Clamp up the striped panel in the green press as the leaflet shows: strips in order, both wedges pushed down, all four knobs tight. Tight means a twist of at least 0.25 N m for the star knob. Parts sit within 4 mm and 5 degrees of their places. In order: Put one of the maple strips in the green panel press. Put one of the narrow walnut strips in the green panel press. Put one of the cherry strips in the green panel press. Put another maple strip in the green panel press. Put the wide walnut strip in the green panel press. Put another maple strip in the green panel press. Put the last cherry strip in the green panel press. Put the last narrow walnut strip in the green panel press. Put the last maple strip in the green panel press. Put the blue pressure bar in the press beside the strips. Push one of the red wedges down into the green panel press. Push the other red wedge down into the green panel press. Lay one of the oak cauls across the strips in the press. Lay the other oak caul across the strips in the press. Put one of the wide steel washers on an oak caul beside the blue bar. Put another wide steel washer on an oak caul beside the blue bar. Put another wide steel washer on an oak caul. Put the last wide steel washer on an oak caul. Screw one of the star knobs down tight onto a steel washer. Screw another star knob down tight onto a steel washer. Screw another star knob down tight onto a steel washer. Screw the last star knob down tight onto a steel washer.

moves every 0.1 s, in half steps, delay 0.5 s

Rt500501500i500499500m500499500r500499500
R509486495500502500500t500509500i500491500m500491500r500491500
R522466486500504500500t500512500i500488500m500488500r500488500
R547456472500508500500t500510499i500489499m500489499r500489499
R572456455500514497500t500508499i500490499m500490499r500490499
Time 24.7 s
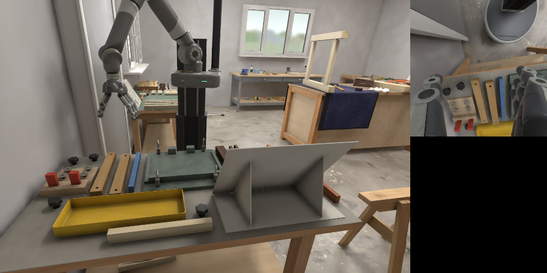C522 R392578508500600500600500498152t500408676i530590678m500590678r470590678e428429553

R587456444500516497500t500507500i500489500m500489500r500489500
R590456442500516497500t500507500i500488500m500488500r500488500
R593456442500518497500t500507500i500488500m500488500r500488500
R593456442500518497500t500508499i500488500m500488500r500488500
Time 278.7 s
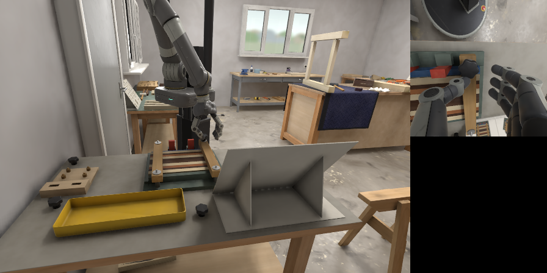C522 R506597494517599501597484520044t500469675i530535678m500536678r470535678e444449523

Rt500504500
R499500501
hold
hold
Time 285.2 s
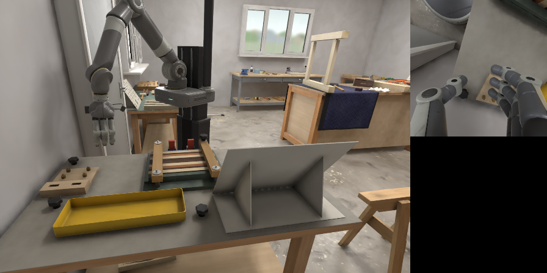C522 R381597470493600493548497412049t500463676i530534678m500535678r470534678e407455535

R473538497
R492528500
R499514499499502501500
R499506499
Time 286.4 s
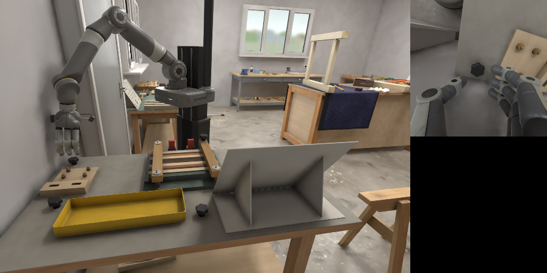C522 R350607465490599493538497408049t500463676i530534678m500535678r470534678e394469531

R500528500
R500514500
R500504500
hold
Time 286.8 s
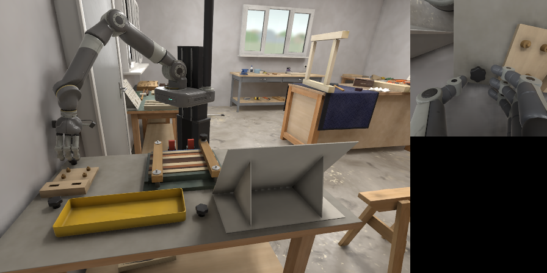C522 R350617465490599494530497405049t500463676i530534678m500535678r470534678e393474526

hold
Rt500505500i500495500m500495500r500495500
hold
Rt500505500i500495500m500495500r500495500
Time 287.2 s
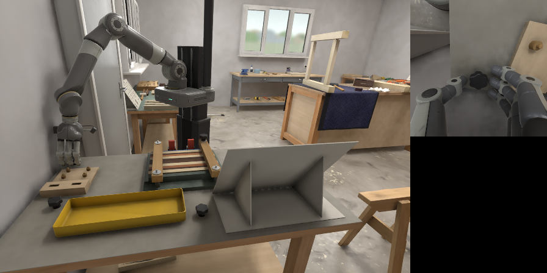C522 R350620465489599494531497405049t500463676i530534678m500535678r470534678e392477525

Rt500505500i500495500m500495500r500495500
Rt500505500i500496500m500495500r500496500
Rt500505499m500497499
Rt500514495i500494498m500493497r500494498
Rt500521492i500491497m500488496r500491497
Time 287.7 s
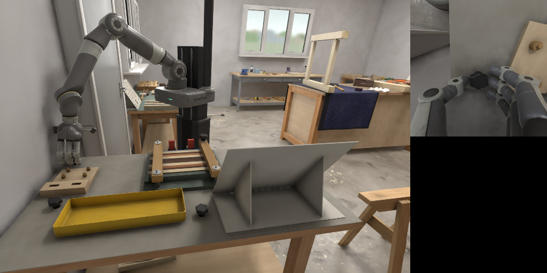C522 R350620465489599494531497405038t500468676i530529678m500530678r470529678e392477525

Rt500516495i500493498m500488497r500493498
Rt500512496i500496499m500484496r500496499
Rt500508498i500499500m500485497r500499500
Rt500504499i500501501m500486497r500501501
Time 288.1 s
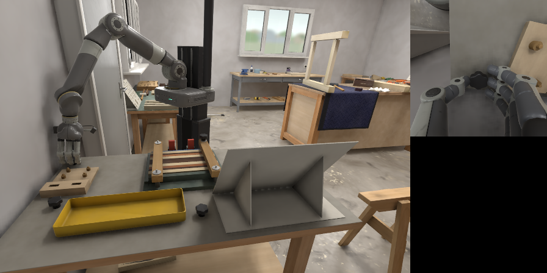C522 R350620465489599494531497405034t500472675i530525677m500529678r470525677e392477525

Rt500502500i500503501m500488497r500503501
R501488501t500501500i500504501m500489498r500504501
R504466502t500500501i500504501m500491498r500504501
R521456503
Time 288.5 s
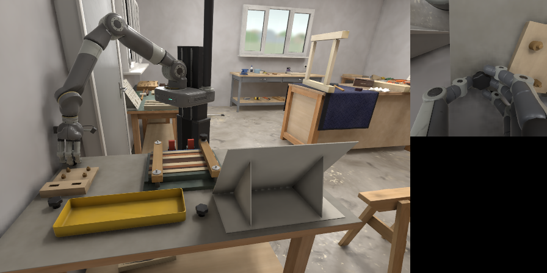C522 R350620465489599494531497405033t500477674i530518675m500532679r470518675e392477525

R548464508500502500500t500501500i500502501r500502501
R574472511m500494499
R593470514t500502499
R602466519t500502499i500501500r500501500
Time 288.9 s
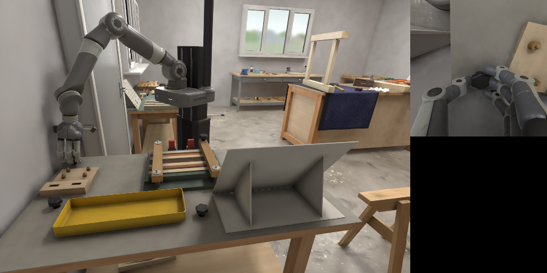C522 R351616465489599494531497405034t500473675i530522677m500530679r470522677e393474526

R604464520t500502499m500495499
R604464517
R604466517t500504499m500494498
R604466517t500506499i500499500m500493498r500499500
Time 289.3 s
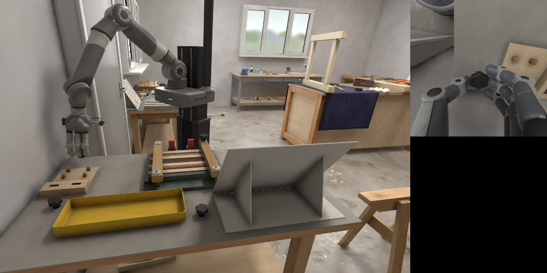C522 R366609467489599493530497405035t500471676i530523677m500529679r470523678e403463527

R604464517501502499500t500507498i500498500r500498500
R604464517m500493498
R604466517t500505499
R604466517t500504499m500494499
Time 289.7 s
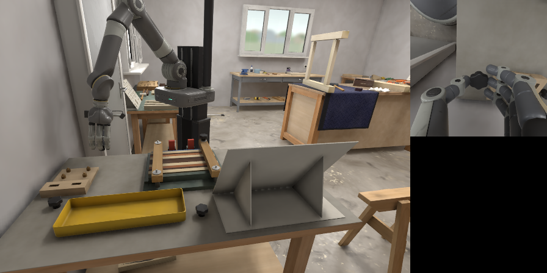C522 R392600472489599493530497405034t500471676i530524677m500528678r470524677e418452530

R604466517t500503499i500501500r500501500
R597468516t500502499
R586470515500502497500i500502500r500502500
R559480509m500495498
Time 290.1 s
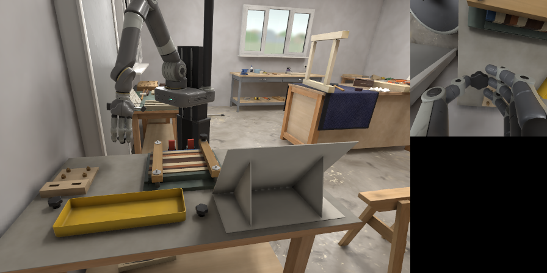C522 R416592476489599493529497404034t500472676i530522677m500529678r470522677e433443536

R525492504t500504499m500494498
Rt500506499i500498500m500493498r500498500
Rt500509498m500492498r500497499
R500500500i500497499
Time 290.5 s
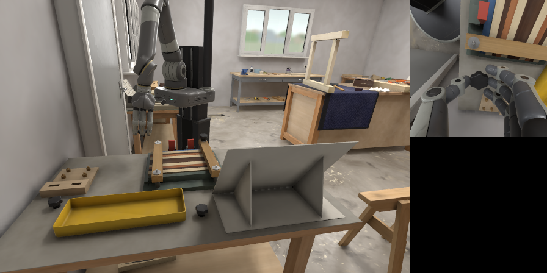C522 R436585480489599493528496404035t500471676i530524677m500528679r470524677e444438544

Rt500507498 B496500500
Rt500504499i500501500m500493499r500501501 B484500500
Rt500503500 B473500500
Rt500502500i500502501m500494499r500502501 B470500501
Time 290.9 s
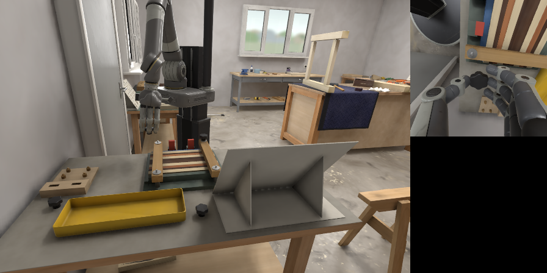C522 R437584480490599493528496404034t500472676i530523677m500528678r470523677e445437545

R501498501499500501500t500502499 B478500502
Rt500501499i500502500
Ri500502500m500495499r500501500
Rm500496499
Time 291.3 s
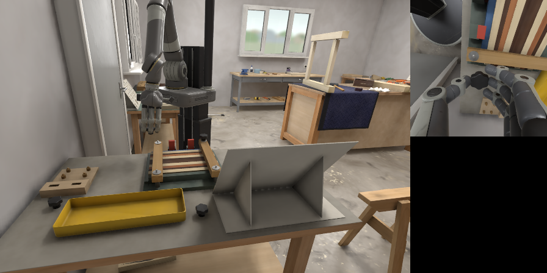C522 R443584486490599493528497404034t500472676i530523677m500529679r470523678e449437550

Rt500504499i500500501m500495498
Rt500506499i500498500m500494498r500499500
Rt500508498m500493498r500498499
Rt500507498
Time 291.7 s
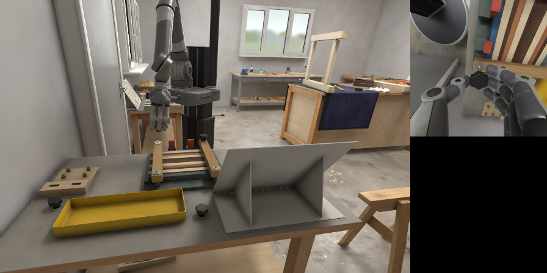C522 R446585489489599493528496404035t500470676i530525677m500528679r470524678e453437554

Rt500505499m500494499
Rt500503499r500501500
Ri500501500m500494499
hold
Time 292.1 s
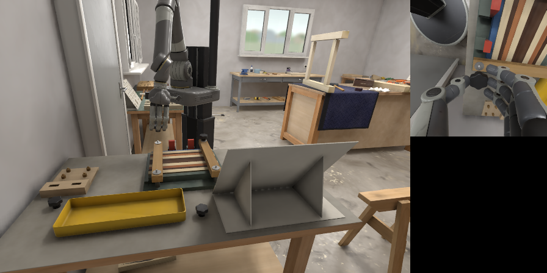C522 R446584489489599493528496404034t500471676i530524678m500528678r470523678e453437554

Rt500502500r500501501
Rt500503499m500493498
Rm500494498
hold
R500508500
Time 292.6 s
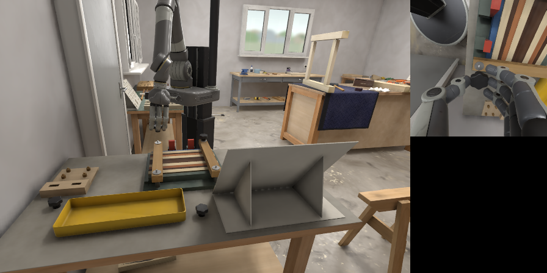C522 R446584489489599493528496404034t500471676i530524678m500529679r470523677e453437554

R499530499t500504499
R498548494t500505499i500499500m500494499r500499500
R498548494
R499538496
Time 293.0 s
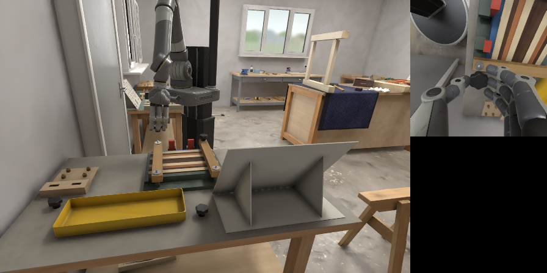C522 R446584489489599493528496404034t500471676i530524678m500528679r470524678e453437554

R500522500t500503499
R500512500i500501500m500495499r500501500
R500508500t500502500
R500508500501514501500t500502500
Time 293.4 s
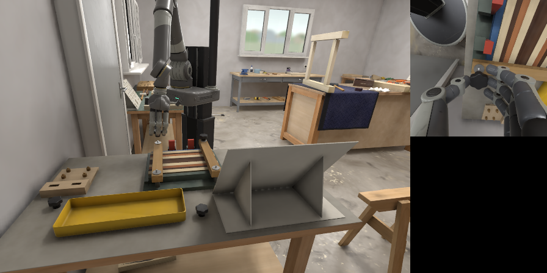C522 R445593488489599493528497404034t500471676i530523678m500529679r470524678e452441545

R501504501501554501500
R501500501499590501500
R501500499499604501500t500502499i500501500
R501500499500592500500m500496499
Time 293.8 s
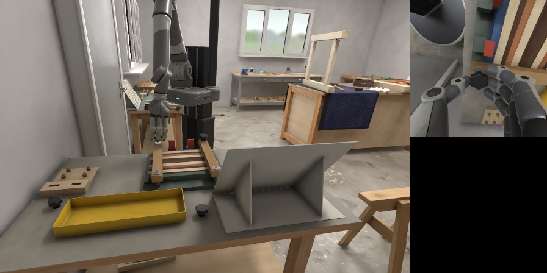C522 R445597488489599493527496404035t500471676i530524678m500529679r470524678e451443542

R500502500500550500500r500501500
R500500500500514500500m500495498
Rt500504499i500499500m500494499r500499500
Rt500506498i500498499m500493498r500498499
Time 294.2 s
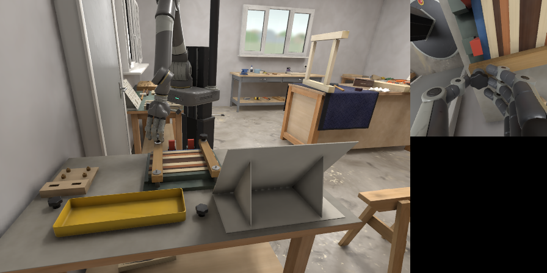C522 R445597488487599500469496405035t500471676i530524678m500529679r470524678e457444538

R500500500499498499500t500504499i500498500m500495499
R500498500493498498500t500501500i500501500m500499500r500501500
R505496493487498498500t500498500i500503500m500501500r500503501
R517496474486498496500t500497500i500504500m500503500r500504501
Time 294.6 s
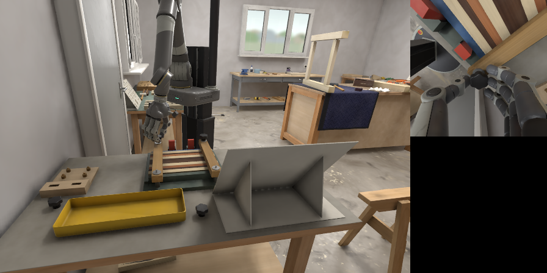C522 R446598488487599503449496414034t500471676i530524678m500528679r470524678e458445537

R523496453485498495500t500497500i500505500m500504500r500505500
R504496438483496496500t500496500i500507501m500506500r500508500
R477496438486496496500t500495499i500508500m500505499r500508500
R453498451i500506500r500506500
R441500470497498500500t500499499
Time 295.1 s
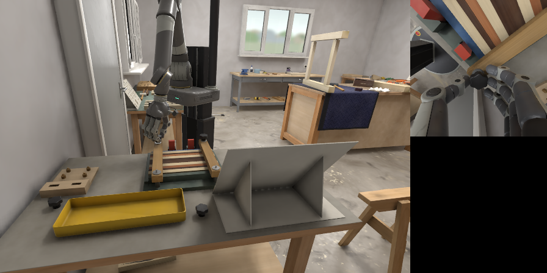C522 R447597486489599496450491414039t500467676i530526677m500530679r470526678e458444539

R436502503499496501500
R446502532
R467502553500496500500
R494502562500494500500
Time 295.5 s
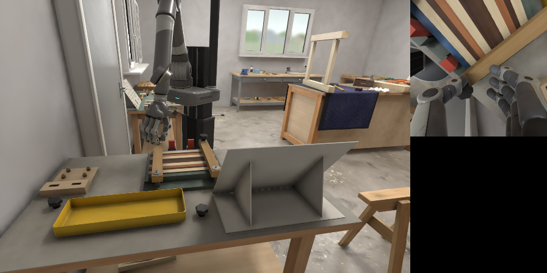C522 R446596474492599487451485414052t500460676i530533678m500535678r470533678e454445536

R520502562t500495501
R544502552
R558502529500496500500t500494501
R564502499t500495501
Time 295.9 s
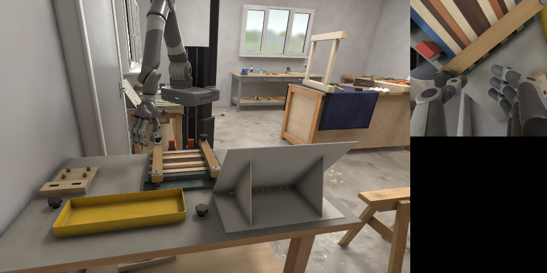C522 R433596476492599486452484413048t500465675i530535678m500536678r470535678e448445539

R551502473503498500500
R531502454503498500500t500500501
R508502442500498500500t500503500
R485500441499498499500
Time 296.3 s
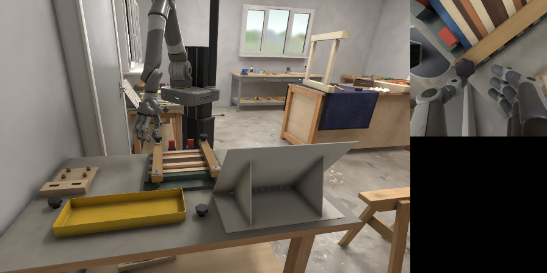C522 R441596487493599485455483412052t500461676i530535678m500536678r470535678e453441544

R462500451499496499500t500506499
R445500471500496500500t500507499
R438500502t500506499
R446502529500496500500
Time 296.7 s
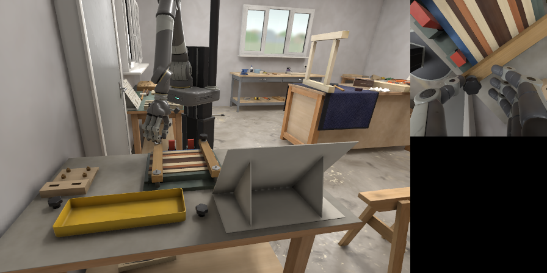C522 R449597480492599486457484411055t500457677i530535678m500536678r470535678e456444539

R466500549
R488500562500496500500t500498500
R513502563t500496501
R538502555500498500500t500494501
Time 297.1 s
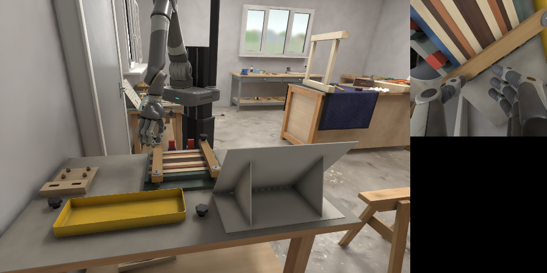C522 R441597471493599486458484411049t500464675i530535678m500536678r470535678e450446536

R556502533500496500500t500492502
R566502505t500492502
R555500475500498500500t500495501
R537500454500498500500
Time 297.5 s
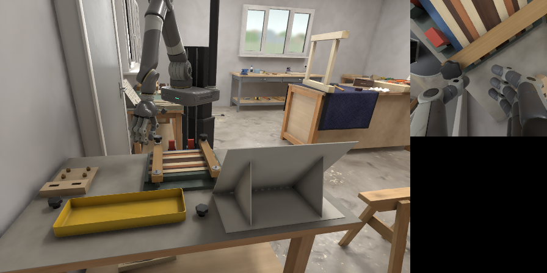C522 R434597481494599486460484410044t500469674i530535678m500536678r470535678e448443542

R513500443500498500500
R489502440500498500500t500503500
R465500448500498500500
R448500469500496500500t500506499
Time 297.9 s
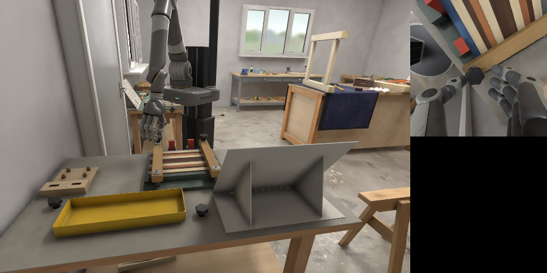C522 R447597484494599485463484409054t500459677i530535678m500536678r470535678e455442542

R438500496t500506499
R442502525499496499500
R462502547
R478502554499496501500t500498500
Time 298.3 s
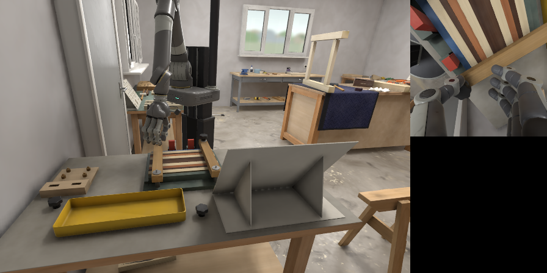C522 R448597473494599486464484408056t500457677i530535678m500536678r470535678e453446536

R492502536
Rt500495501
Rt500495501
Rt500494501
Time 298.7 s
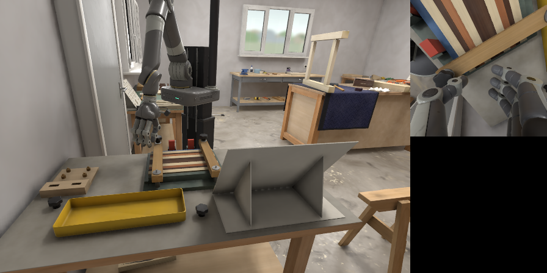C522 R436597473495599486465485408047t500466675i530535678m500536678r470535678e446445538

R505500512
R519502534t500494501
R537502547500498500500
R553500536500496500500
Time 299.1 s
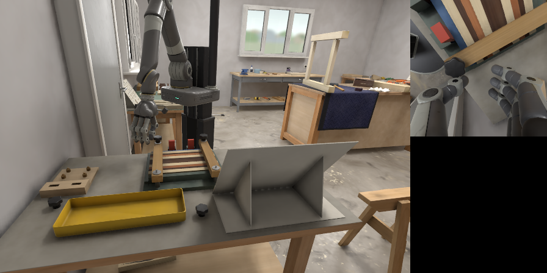C522 R434597479494599485467484407047t500466675i530535678m500536678r470535678e446444540

R563500511
R553502482501498499500t500499500
R538500458501498499500t500501500
R516500446500498500500t500503499
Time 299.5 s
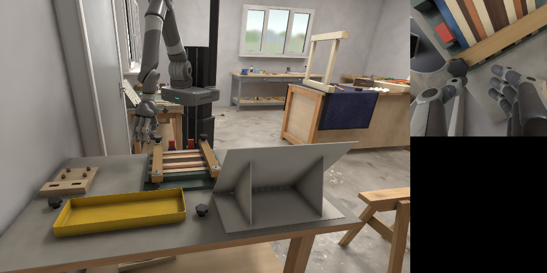C522 R437597485494599485468484407051t500462676i530535678m500536678r470535678e448442543

R495502440500498500500t500504499
R471500446500496500500t500506499
R450500464t500506499
R440500492
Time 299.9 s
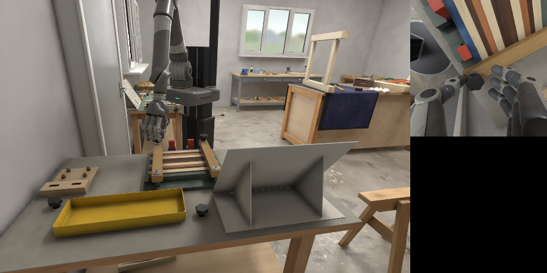C522 R449597482495599485470484406055t500458676i530535678m500536678r470535678e454443541

R442502519499496499500t500502500
R458502543
R478500560499496501500t500498501
R506500567t500496501
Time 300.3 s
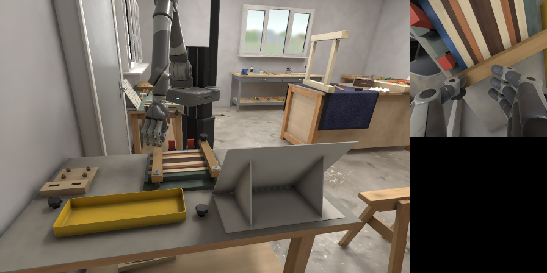C522 R446597471495599486471485405051t500462676i530535678m500536678r470535678e451446535

R530502561500496500500t500494501
R550502541t500492501
R566502514501498499500t500492502
R562502485500498500500t500495501
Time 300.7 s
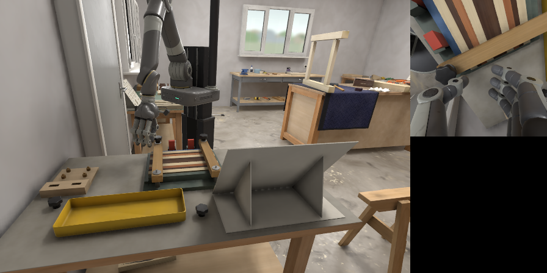C522 R436597476496599485473484405045t500468675i530535678m500536678r470535678e446445540

R542502463500498500500
R519500446
R498500438500498500500t500503500
R473500446500496500500
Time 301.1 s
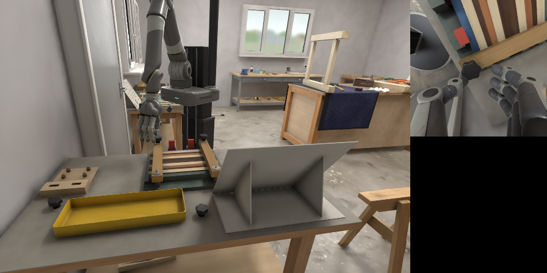C522 R445597486496599485476484404052t500461676i530535678m500536678r470535678e451442543

R453500462t500506499e457514488
R438500488500496500500e452508500
R438502518t500503499e460500512
R452502543499496499500e472492525
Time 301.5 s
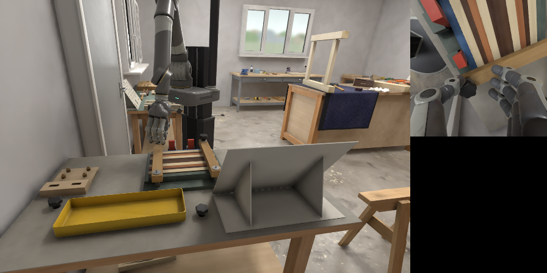C522 R451598477496599485477484404056t500457677i530535678m500536678r470535678e453445537

R471502561t500498500e484486533
R497502572500496500500t500495501
R523500568t500495501
R551502548500496500500t500494501
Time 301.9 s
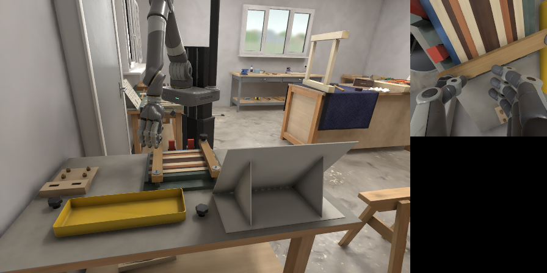C522 R441597470496599485479485403048t500465676i530535678m500536678r470535678e445447536

R557502522503498500500
R532504506513500499500t500499500
R508506500519500497500
R500506500517500495500t500501500
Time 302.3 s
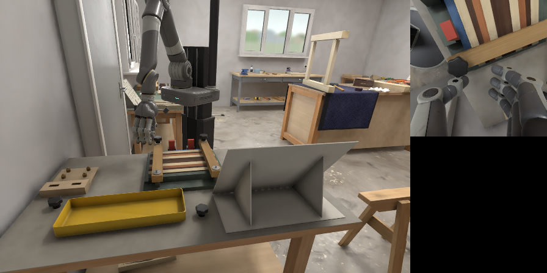C522 R436598483497599484481484403047t500466675i530535678m500536678r470535678e445443543

R499502501510500496500
R500500500504500499500
R500502500503500500500
hold
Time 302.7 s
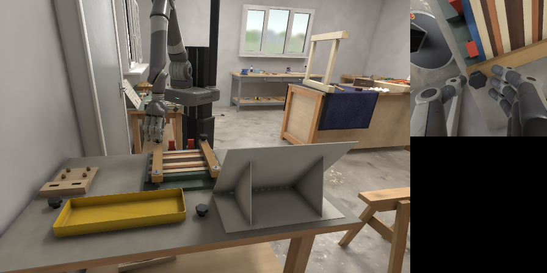C522 R446598487497599490483489402051t500461676i530535678m500536678r470535678e448443542

hold
hold
R500498500500516500500t500506500i500495500m500494500r500494500
R500498500500532500500t500512500i500489500m500488500r500488500
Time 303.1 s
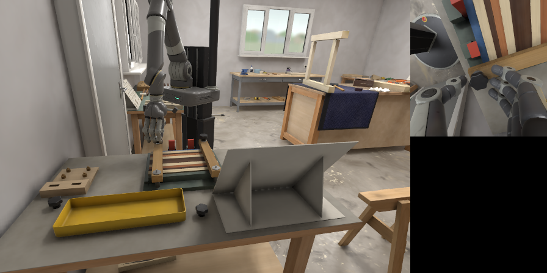C522 R446599488499600497482497402051t500462676i530535678m500536678r470535678e446445540

R500498500500522500500t500512500i500489500m500488500r500488500
Rt500504500i500498500m500498500r500498500
Rt500505498i500500499m500498499r500500499
Rt500515494i500496498m500492497r500496498
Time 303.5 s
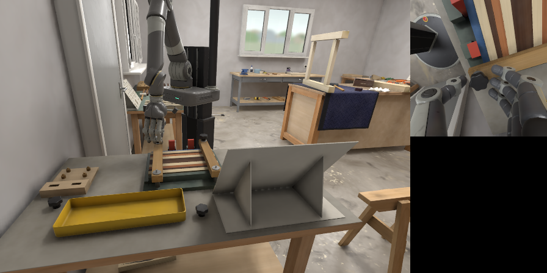C522 R446599488499600497480497402050t500462676i530535678m500536678r470535678e447445539

Rt500524490i500490496m500486495r500489496
R499498499500506500500t500522491
R497498497497534500500t500523491i500491498m500482495r500491498
R499498496497564500500m500480495
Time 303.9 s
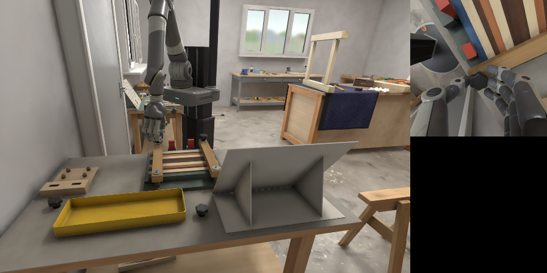C522 R446599488499600498468497405035t500471676i530526677m500529678r470526677e448444539

R499496496500576500500
R498496494500572500500t500522491i500498500m500478494r500498499
R496498496500546500500i500498500r500498500
hold
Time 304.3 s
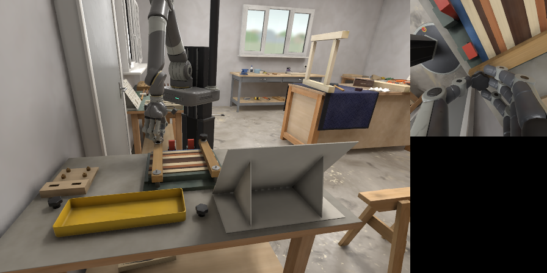C522 R446599488498600497457497410032t500475674i530517674m500530678r470515674e449444539

hold
hold
R495496497500536500500
R495498497500564500500
